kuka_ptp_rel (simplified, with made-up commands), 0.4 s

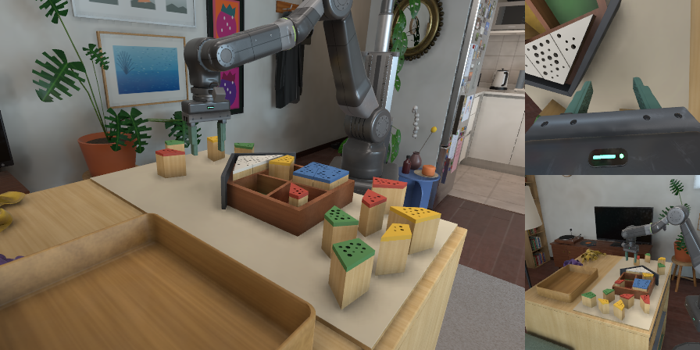R joints 30 42 64 0 75 -87, 531 -350 128, 0 1 -100, 83 -56 -1, 64. Torso joints 433. Base. Camera 1226 74 354, -87 -34 -35, -37 93 2

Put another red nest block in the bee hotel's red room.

PTP_REL {A1 9.75, A2 6.09, A3 -10.32, A4 0.08, A5 4.38, A6 -26.34}
